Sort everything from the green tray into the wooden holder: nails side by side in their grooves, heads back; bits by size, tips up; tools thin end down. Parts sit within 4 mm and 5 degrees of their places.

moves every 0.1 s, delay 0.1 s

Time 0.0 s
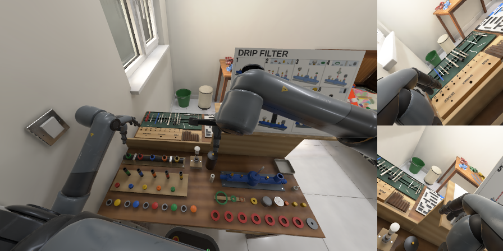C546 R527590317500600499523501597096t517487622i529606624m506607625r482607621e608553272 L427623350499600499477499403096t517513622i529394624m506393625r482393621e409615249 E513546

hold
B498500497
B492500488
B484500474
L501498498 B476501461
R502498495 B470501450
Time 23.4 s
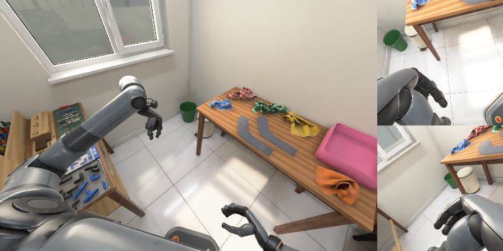C546 R536646264411543513523520595031t517523623i526570625m506570624r485570621e587586156 L462610334491585448464448422006t517469623i525437625m506456575r487460567e397588281 E513546

R500512500e501512500 L500511500e500511501
R500516500e501517500 L500516500e500516501
R500515500e500515500 L500515501e501516500
R500509500e500509500 L500509500e501510500
Re500503500
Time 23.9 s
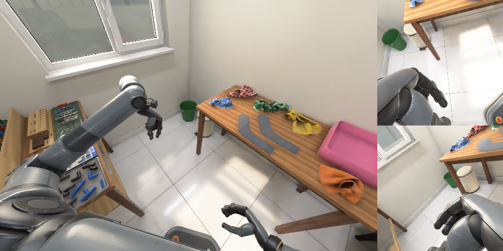C546 R536646263411543513523520595031t517523623i526570625m506570624r485570621e587585156 L462610334491585448464448422006t517469623i525437625m506456575r487460567e397588281 E513546

hold
L500500500
hold
hold
E507502
E521507
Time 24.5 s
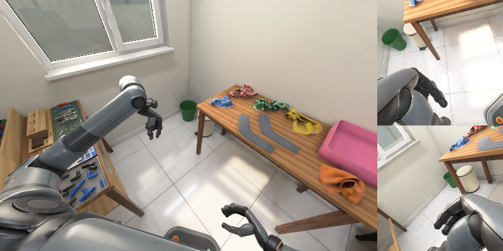C546 R536646263411543513523520595031t517523623i526570625m506570624r485570621e587585156 L462610334491585448464448422006t517469623i525437625m506456575r487460567e397588281 E513546

E531510
E528509
hold
hold
hold
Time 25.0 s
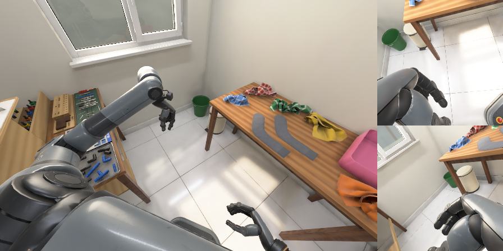C548 R541645259413543524535520592031t517523623i526570625m506570624r485570621e578584146 L476609339485585449455448427006t517469623i525437625m506456575r487460567e405587294 E520548

hold
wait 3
B502500501
B505500503
B510500507
B515500510
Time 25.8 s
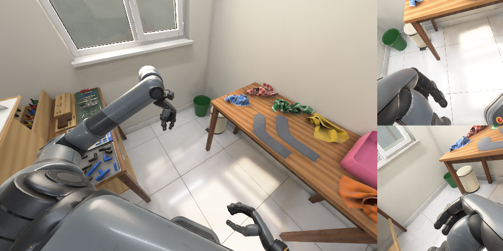C548 R541645259413543524535520591031t517523623i526570625m506570624r485570621e578584147 L476609339485585449455448427006t517469623i525437625m506456575r487460567e405587295 E520548

B519500513
B523500515
B528501518
B532501521
B536501523
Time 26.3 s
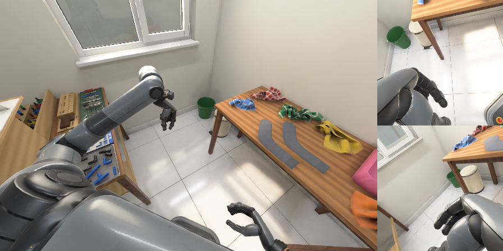C548 R541645259413543524535520591031t517523623i526570625m506570624r485570621e578584147 L476609339485585450455448427006t517469623i525437625m506456575r487460567e405587295 E520548

B540501524
B543501527
B547501529
L499500500 B551502532
B554502534
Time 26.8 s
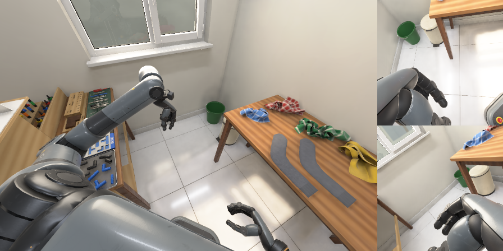C548 R541645259413543524535520591031t517523623i526570625m506570624r485570621e577584146 L476609339485585449455448427006t517469623i525437625m506456575r487460567e405587295 E520548

B556502535
R499500501 B560502536
B563502539
B564503541
B566503542
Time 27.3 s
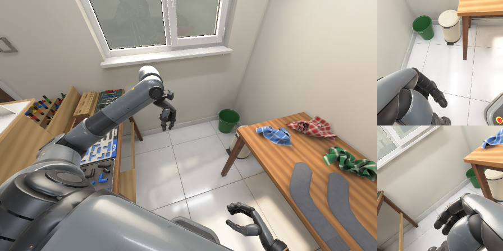C548 R541645260413543524535520591031t517523623i526570625m506570624r485570621e578585147 L476609339485585449455448427006t517469623i525437625m506456575r487460567e405587295 E520548

L499500501500499500500 B569503543
B571503542
L500501501 B572503544
B572503545
B573503546
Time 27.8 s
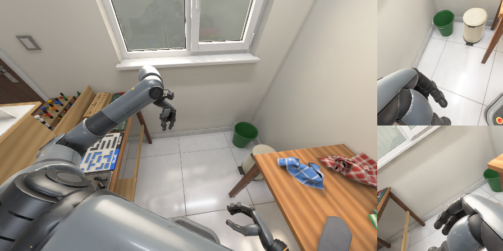C548 R541645259413543524535520591031t517523623i526570625m506570624r485570621e577585146 L476609339485585449456448427006t517469623i525437625m506456575r487460567e404587295 E520548

B574504547
L499500500 B575504547
B575504545
B575503544
B574503545
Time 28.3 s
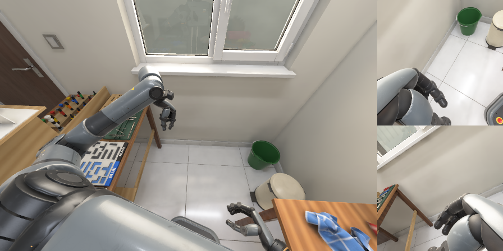C548 R541645259413543524535520591031t517523623i526570625m506570624r485570621e580585152 L476609339485585449456448427006t517469623i525437625m506456575r487460567e405587297 E520548

B573504546
B571504546
B570503543
B569503540
B567503541
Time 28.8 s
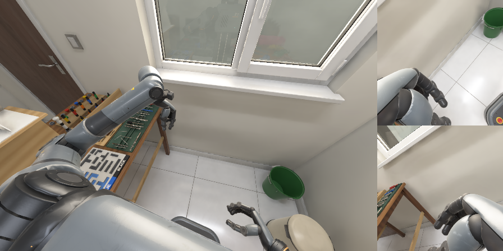C548 R541645259413543524535520591031t517523623i526570625m506570624r485570621e578585146 L476609339485585449456448427006t517469623i525437625m506456575r487460567e405587294 E520548

B565503541
B562503538
B560503536
B557502534
B554502531
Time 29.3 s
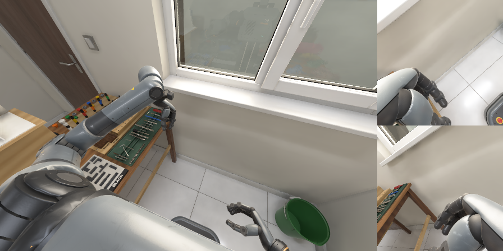C548 R541645259413543524535520591031t517523623i526570625m506570624r485570621e580584150 L476609339485585449456448427006t517469623i525437625m506456575r487460567e404587296 E520548

B551502530
B547502528
B544502525
B540501522
B536501519
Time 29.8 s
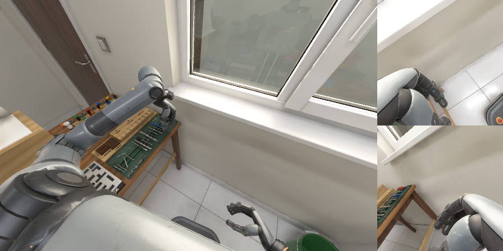C548 R541645259413543524535520591031t517523623i526570625m506570624r485570621e578584146 L476609339485585449456448427006t517469623i525437625m506456575r487460567e404587294 E520548

B532501516
L501499499 B528501515
R500500499 B524500511
B520500508
B515500507
